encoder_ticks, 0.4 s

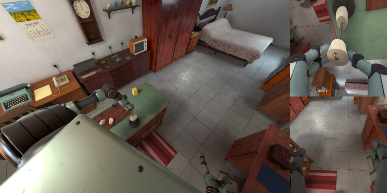R joints -52 0 126 -39 -18 135, 328 -298 279, 85 -18 -50, -23 -97 -3, 126, tips 0 -75 146, 12 74 147, -12 74 147. L joints -19 54 116 61 -64 -106, 407 323 302, 30 -29 -91, 56 82 -8, 29, tips 0 23 145, 12 -23 146, -12 -22 146. Torso joints 864. Base. Head 30 52. Camera 116 13 941, 53 32 -78, 50 -87 -1
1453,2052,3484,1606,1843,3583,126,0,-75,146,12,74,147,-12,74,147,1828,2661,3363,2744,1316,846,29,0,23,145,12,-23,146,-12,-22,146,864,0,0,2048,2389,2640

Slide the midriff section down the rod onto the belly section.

1453,2051,3484,1606,1843,3583,126,0,-75,146,12,74,147,-12,74,147,1835,2626,3348,2724,1303,833,14,0,-5,131,12,2,137,-12,1,137,864,0,0,2048,2388,2640
